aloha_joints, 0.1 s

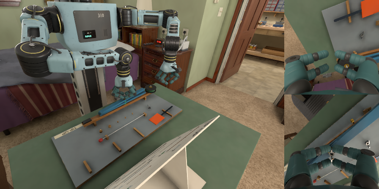R joints 71 24 -91 105 71 -86 30, 385 -24 858, -2 0 -100, 62 78 -1, 2, tips 19 -9 109, 19 10 109, -19 9 109, -19 -9 109. L joints 92 49 -106 102 -92 76 -54, 472 206 898, 0 1 -100, -30 -95 0, 11, tips 19 14 109, 19 -14 109, -19 -14 109, -19 14 109. Torso joints 709. Base. Camera 883 -379 1274, -60 58 -54, 68 73 3
[1.609, 0.851, -1.855, 1.786, -1.607, 1.318, -0.945, 0.10, 0.019, 0.014, 0.109, 0.019, -0.014, 0.109, -0.019, -0.014, 0.109, -0.019, 0.014, 0.109, 1.234, 0.416, -1.590, 1.831, 1.247, -1.499, 0.530, 0.02, 0.019, -0.009, 0.109, 0.019, 0.010, 0.109, -0.019, 0.009, 0.109, -0.019, -0.009, 0.109, 0.709, 0.000, 0.000, 0.000]

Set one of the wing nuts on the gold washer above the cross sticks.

[1.609, 0.851, -1.855, 1.786, -1.607, 1.318, -0.944, 0.11, 0.019, 0.014, 0.109, 0.019, -0.014, 0.109, -0.019, -0.014, 0.109, -0.019, 0.014, 0.109, 1.246, 0.419, -1.576, 1.844, 1.263, -1.517, 0.535, 0.12, 0.019, -0.015, 0.109, 0.019, 0.015, 0.109, -0.019, 0.015, 0.109, -0.019, -0.015, 0.109, 0.709, 0.000, 0.000, 0.000]
